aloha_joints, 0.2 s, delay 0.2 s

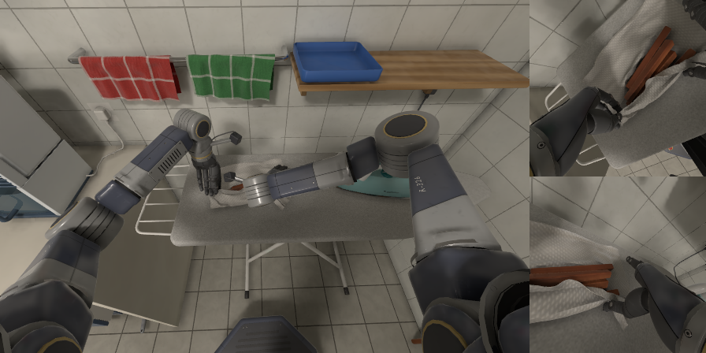R joints 9 85 -119 88 -136 81 -58, 529 -60 905, 10 -6 -99, 89 -44 12, 96, tips 24 23 126, 26 143 99, 4 149 106, -17 142 100, -37 122 87. L joints 22 63 -65 67 56 -101 36, 514 127 943, -62 0 -79, -79 0 62, 0, tips 16 -56 120, 21 -68 125, 5 -40 122, -13 -53 122, -28 -55 109. Torso joints 636. Base. Camera 112 -5 1492, 64 -4 -77, -7 -100 0
[0.387, 1.107, -1.131, 1.168, 0.975, -1.756, 0.623, 0.00, 0.016, -0.056, 0.120, 0.021, -0.068, 0.125, 0.005, -0.040, 0.122, -0.013, -0.053, 0.122, -0.028, -0.055, 0.109, 0.158, 1.491, -2.071, 1.530, -2.376, 1.407, -1.014, 1.00, 0.024, 0.023, 0.126, 0.026, 0.143, 0.099, 0.004, 0.149, 0.106, -0.017, 0.142, 0.100, -0.037, 0.122, 0.087, 0.636, 0.000, 0.000, 0.000]

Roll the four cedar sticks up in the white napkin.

[0.391, 1.110, -1.138, 1.170, 0.981, -1.753, 0.626, 0.00, 0.018, -0.071, 0.111, 0.020, -0.055, 0.122, 0.005, -0.040, 0.121, -0.013, -0.053, 0.122, -0.028, -0.054, 0.109, 0.219, 1.522, -2.087, 1.573, -2.404, 1.344, -1.061, 1.00, 0.024, 0.021, 0.126, 0.026, 0.143, 0.098, 0.004, 0.149, 0.106, -0.017, 0.142, 0.100, -0.037, 0.122, 0.087, 0.637, 0.000, 0.000, 0.000]
